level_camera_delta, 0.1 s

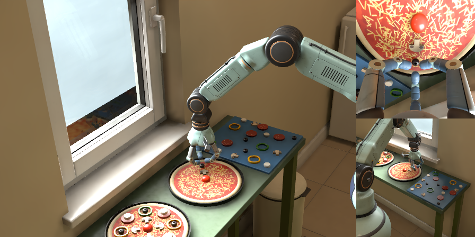R 31 1058 1522, 0 100 1, -95 -1 30, 21, tips 0 -19 132, 16 9 133, -16 9 132. Base. Camera 1097, -3 50 87, 100 5 0

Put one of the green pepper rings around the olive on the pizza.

R500499502500500500507t500494500i505503499m495503500 B500500500
